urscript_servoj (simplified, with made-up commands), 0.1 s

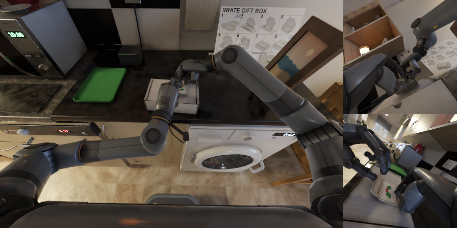R joints 45 50 -33 106 98 -56 -23, 578 -32 77, 2 41 -91, 32 86 39, 0, tips 24 44 81, 24 48 124, 6 43 75, -13 40 67. L joints 33 45 -70 127 -55 -69 98, 497 -18 107, 85 -26 -46, -46 5 -88, 15, tips 17 -31 123, 25 -63 124, 6 -62 125, -13 -40 66. Torso joints 606. Base. Head 1 52. Camera 121 1 440, 61 1 -79, 1 -100 0
right: servoj([0.7860, 0.8765, -0.5673, 1.8471, 1.7119, -0.9729, -0.4033])
right: rq_move(255)
right: set_thumb([0.024, 0.044, 0.081])
right: set_index([0.024, 0.048, 0.124])
right: set_middle([0.006, 0.043, 0.075])
right: set_ring([-0.013, 0.040, 0.067])
left: servoj([0.5822, 0.7776, -1.2297, 2.2086, -0.9612, -1.2062, 1.7134])
left: rq_move(216)
left: set_thumb([0.017, -0.031, 0.123])
left: set_index([0.025, -0.063, 0.124])
left: set_middle([0.006, -0.062, 0.125])
left: set_ring([-0.013, -0.040, 0.066])
set_torso([0.606])
set_base([0.000, 0.000, 0.0000])
set_head([0.0141, 0.9140])

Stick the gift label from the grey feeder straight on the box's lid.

right: servoj([0.7808, 0.8664, -0.5900, 1.8302, 1.6995, -0.9763, -0.4098])
right: set_index([0.023, 0.046, 0.123])
left: servoj([0.5847, 0.7785, -1.2260, 2.2027, -0.9560, -1.2003, 1.7177])
left: set_thumb([0.016, -0.031, 0.123])
set_torso([0.605])
set_base([0.000, 0.000, 0.0001])
